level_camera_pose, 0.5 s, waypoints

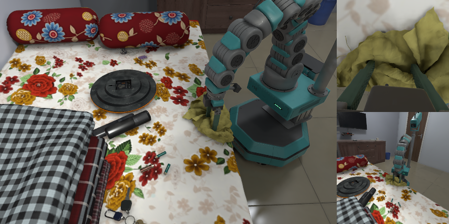R 164 757 714, -1 100 0, -18 0 98, 69. Camera 771, -1 70 71, 100 1 0
R541689428499600500482500598069

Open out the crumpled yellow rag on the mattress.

R541690429500600500486500599069
